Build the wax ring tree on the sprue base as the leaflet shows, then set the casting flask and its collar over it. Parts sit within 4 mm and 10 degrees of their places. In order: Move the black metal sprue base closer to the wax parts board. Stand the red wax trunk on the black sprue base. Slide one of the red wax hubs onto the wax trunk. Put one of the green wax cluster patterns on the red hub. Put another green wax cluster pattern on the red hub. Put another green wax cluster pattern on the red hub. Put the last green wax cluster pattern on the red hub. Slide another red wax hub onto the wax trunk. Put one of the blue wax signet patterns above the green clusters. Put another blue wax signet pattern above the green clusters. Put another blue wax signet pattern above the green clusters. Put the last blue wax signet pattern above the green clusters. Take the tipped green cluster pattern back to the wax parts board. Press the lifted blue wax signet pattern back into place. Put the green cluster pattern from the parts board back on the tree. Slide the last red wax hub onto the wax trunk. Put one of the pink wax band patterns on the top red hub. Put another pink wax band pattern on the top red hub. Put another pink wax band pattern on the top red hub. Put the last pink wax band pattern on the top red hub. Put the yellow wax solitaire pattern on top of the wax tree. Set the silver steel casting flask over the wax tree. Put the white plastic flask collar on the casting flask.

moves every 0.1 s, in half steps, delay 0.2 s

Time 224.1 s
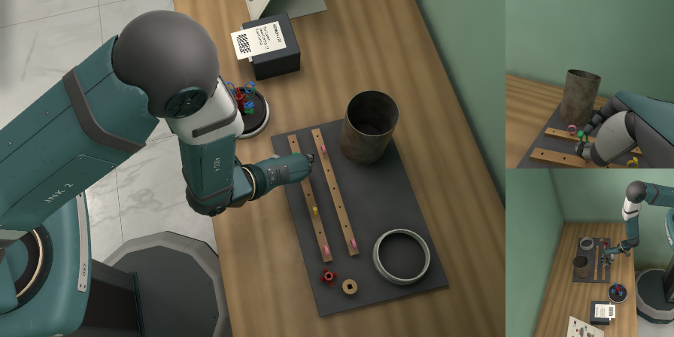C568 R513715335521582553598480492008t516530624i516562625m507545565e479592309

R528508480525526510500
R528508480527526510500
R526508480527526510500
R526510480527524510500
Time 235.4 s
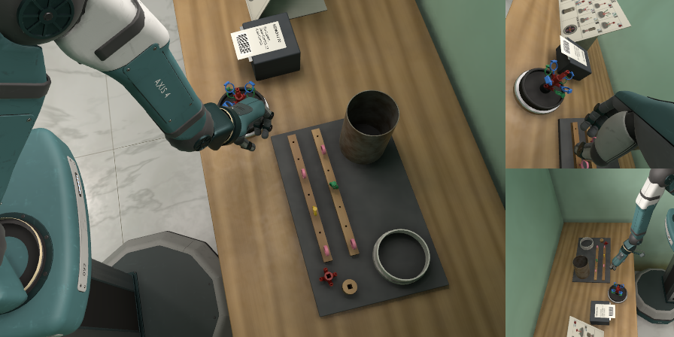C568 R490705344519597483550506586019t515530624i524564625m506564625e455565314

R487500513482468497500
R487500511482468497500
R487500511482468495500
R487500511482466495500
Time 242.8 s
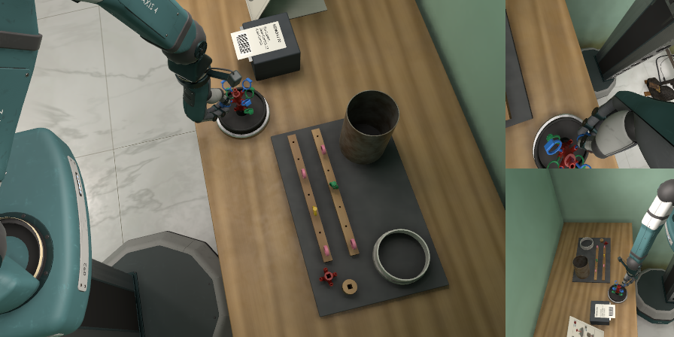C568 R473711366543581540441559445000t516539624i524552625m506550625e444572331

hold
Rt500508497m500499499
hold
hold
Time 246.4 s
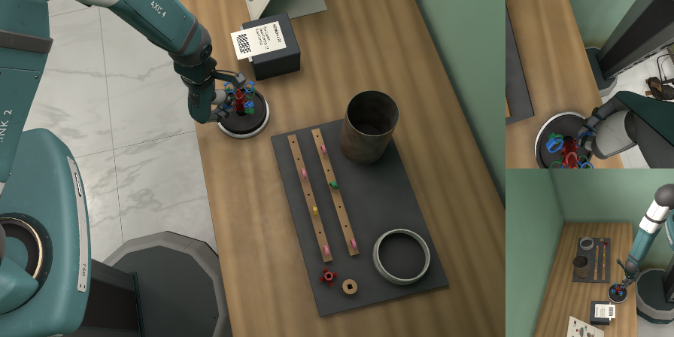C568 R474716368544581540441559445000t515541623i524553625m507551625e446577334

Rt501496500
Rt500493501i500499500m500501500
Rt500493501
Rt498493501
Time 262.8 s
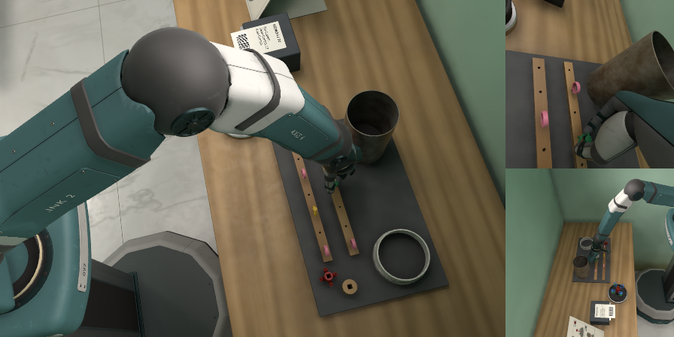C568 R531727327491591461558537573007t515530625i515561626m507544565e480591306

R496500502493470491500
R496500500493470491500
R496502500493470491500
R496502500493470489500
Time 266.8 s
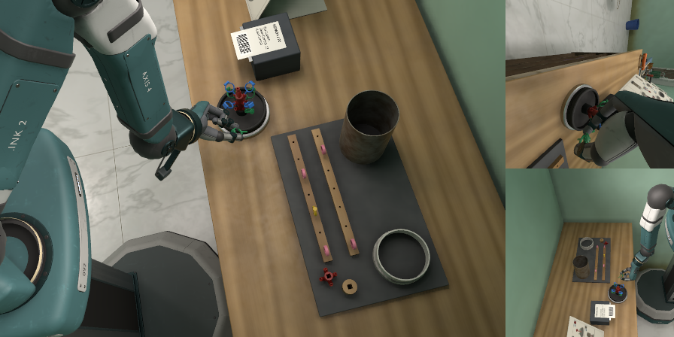C568 R475714355575566504469530590008t515529625i515560626m507545565e450579334

R467502536502486498500
R486506529502492500500
R500508522
R509510517500500500500
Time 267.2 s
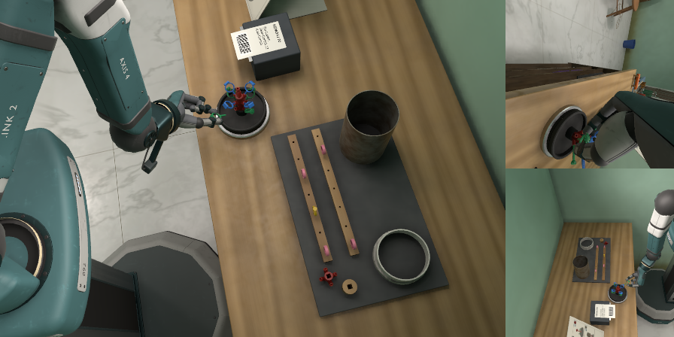C568 R467714363575565513460529587008t515529625i515560626m507545565e445581338

R515512513
R515512513500502500500
R511512513
R507510509
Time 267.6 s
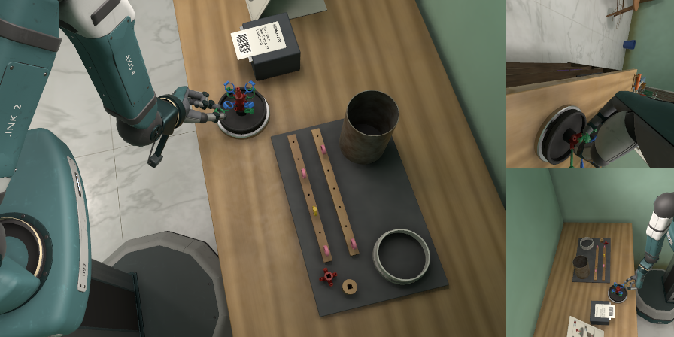C568 R470716366575565513460529587008t515529625i515560626m507545565e446583339

R506506504
hold
hold
hold
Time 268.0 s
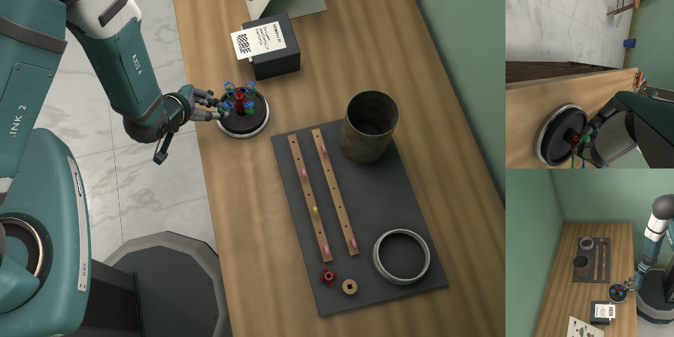C568 R471718368575565512461529587008t515529625i515560626m507545565e446585340

R500502500
R502506502500502502500
R504506504
R504504504
R504504502
R504502502
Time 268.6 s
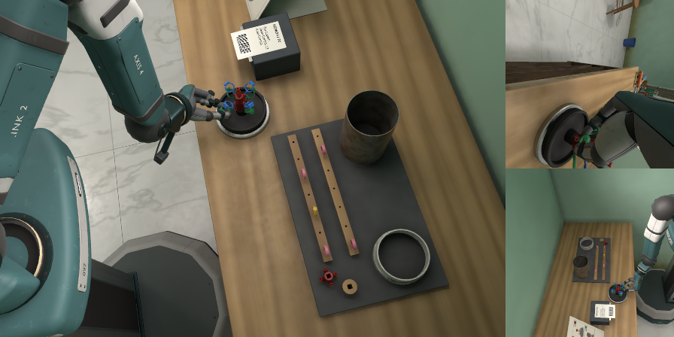C568 R472719368575565512461529587008t515529625i515560626m507545565e447585340

R502502502
hold
R500502500
R502504500t502508498
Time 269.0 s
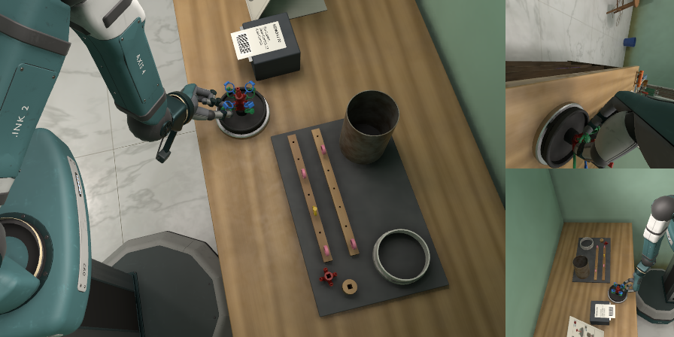C568 R472720369575565512461529587008t515529625i515560626m507545565e447586340

hold
hold
hold
hold
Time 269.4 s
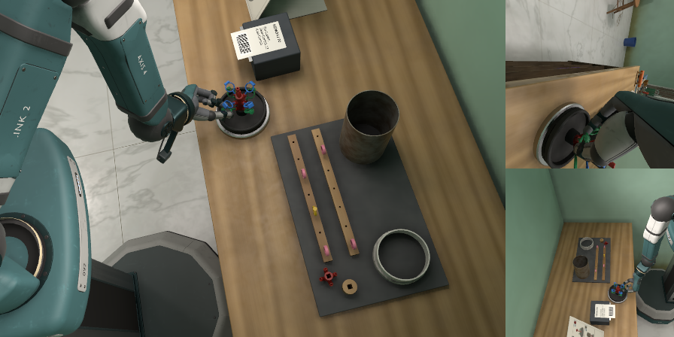C568 R473720369575565511461529587008t516529625i515561626m507545565e447586340

hold
R502500502
R504502502
R504504502
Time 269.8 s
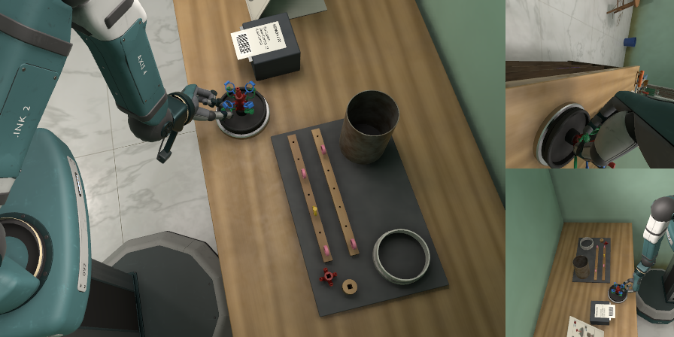C568 R473720369575565511461529587008t516529625i515561626m507545565e447586340

R504504502500500500500
R504504502
R504502502
R502502500
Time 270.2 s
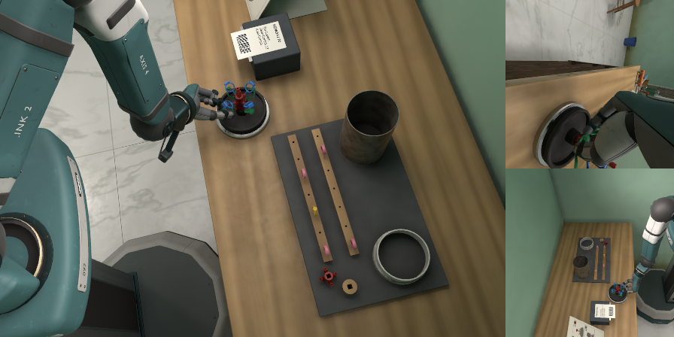C568 R473721369575565511461529587008t516529625i515561626m507545565e448587341

R502502500
hold
R500500500
Rt499508499
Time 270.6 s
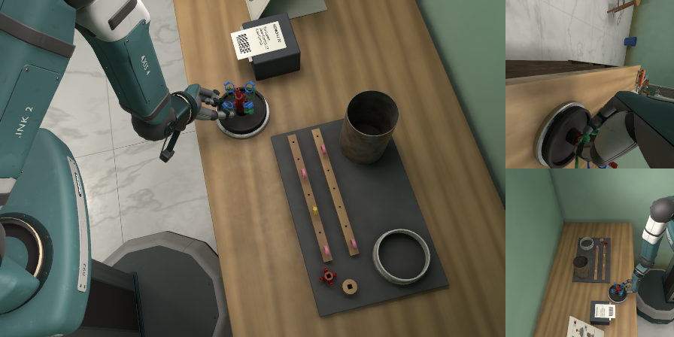C568 R474721370575565511461529587008t516529625i515560626m507545565e448588341

hold
hold
hold
hold
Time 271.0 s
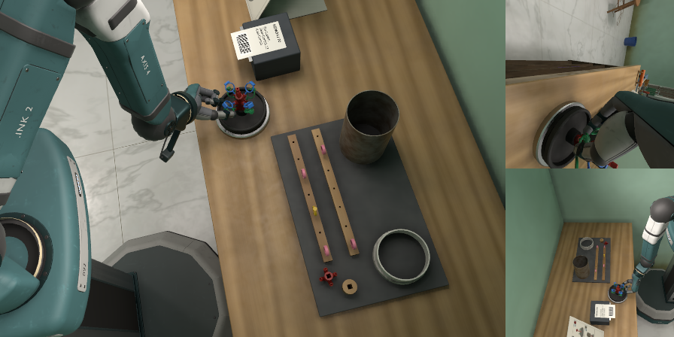C568 R474721370575565511461529587009t515529625i516560626m507545565e448588341

Rt500499500i500500499
Rt500496500i500502500
hold
Rt501496500i500502500
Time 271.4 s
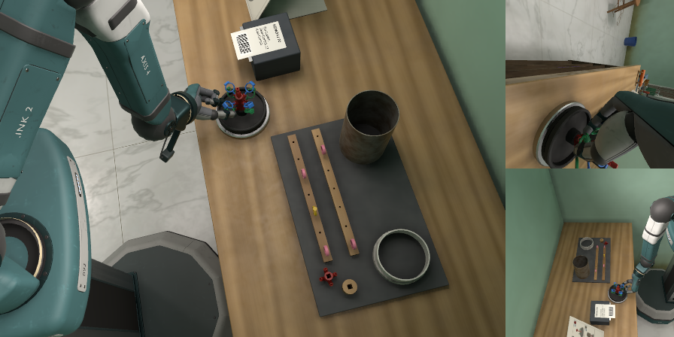C568 R474721370575565511461529587010t515528625i515561625m507545565e448588341

Rt500496500
Rt499497500i501502500
Rt499497499i501502500
Rt499499499i501502500
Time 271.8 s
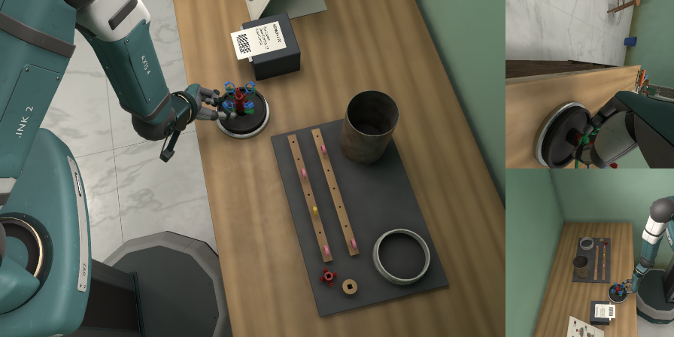C568 R474721370575565511461529587015t515523625i516563625m507545565e448588341

Ri501502500
Rt500501500i501502500
Rt500501500i501502500
Ri501502500
R498498498i501502500
R490490495i501502500
R482480493500498500500
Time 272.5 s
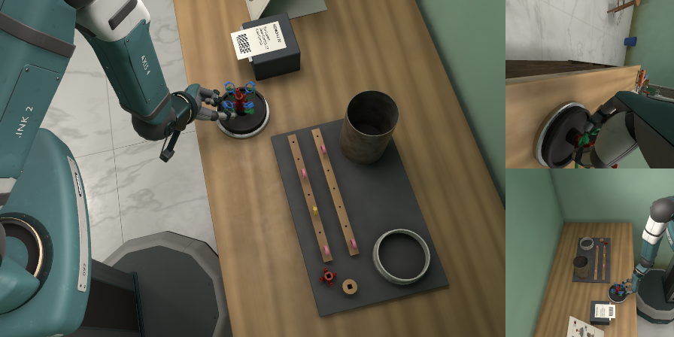C568 R473721369575565511461529587019t514522624i518567625m507545565e448587341

R471472490500494500500i501501500
R463468485500494500500
R463464483500494500500i501500500
R465462481500494500500i501500500
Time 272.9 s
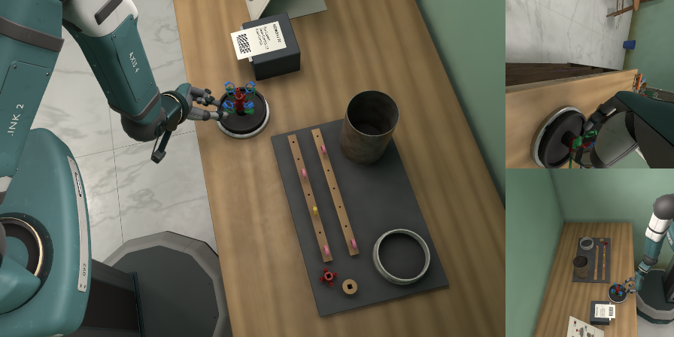C568 R468716367575565514459529586019t514522624i519568625m507545565e444582339

R469460484500494500500i501500500
R473460486500494500500i501500500
R481466489i501500500
R489476491500498500500
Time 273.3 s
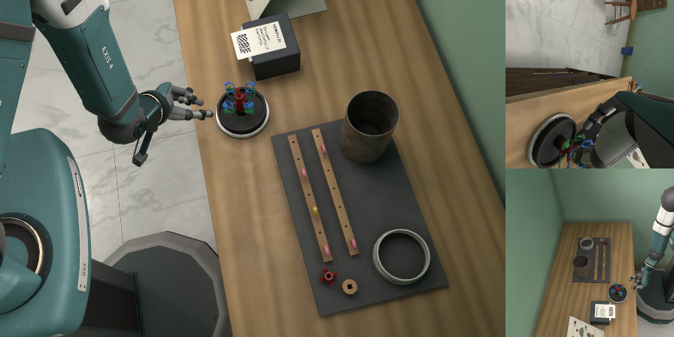C568 R460706364574565517454529584019t514522624i520568625m507545565e439573336

R494488496
hold
hold
hold
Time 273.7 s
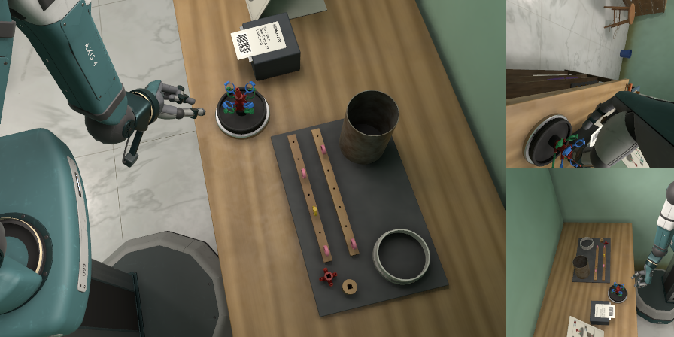C568 R459704363574565518454529584019t514522624i521568625m507545565e437570334

Rt500499500i500502500
Rt500492501i501510502m499497511
Rt500482501i502525502m498504535
Rt501471499i502529500m499538557
Rt501476499i502527497m501556550
Rt501484499m503558527
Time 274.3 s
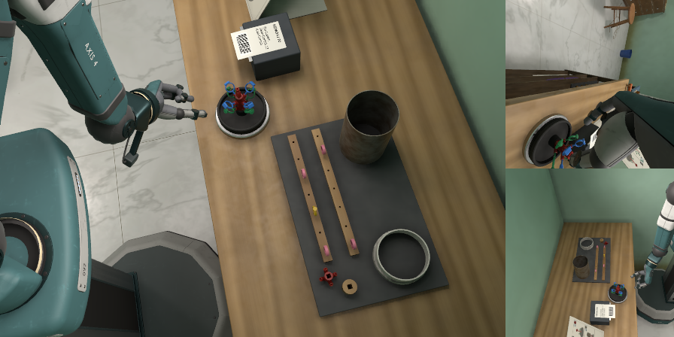C568 R459704363574565518454529584047t514507626i523590628m505547599e437570334

Rt500491498m499534505
Rm500515499
hold
hold
